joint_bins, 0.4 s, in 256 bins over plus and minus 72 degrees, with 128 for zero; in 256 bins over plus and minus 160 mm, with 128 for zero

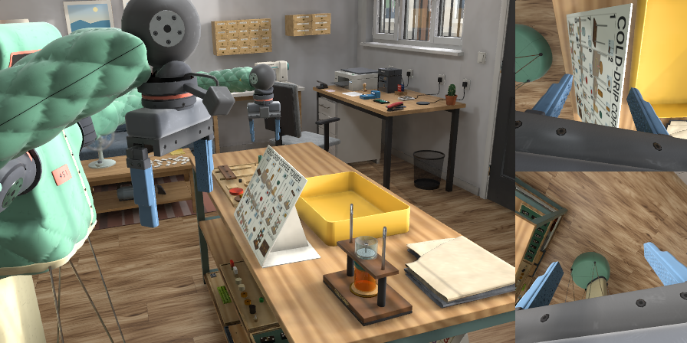R joints 149 81 -120 100 -76 115 -134, 587 -653 521, 0 0 -100, -43 -90 0, 110. L joints 98 68 -87 113 -83 98 -42, 686 404 322, 0 -1 -100, 100 5 0, 75. Torso joints 652. Base. Camera 707 -1216 742, -3 95 -32, 100 2 -5

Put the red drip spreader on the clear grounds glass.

128 128 128 127 128 128 128 255 130 144 127 130 127 130 114 174 125 128 128 128
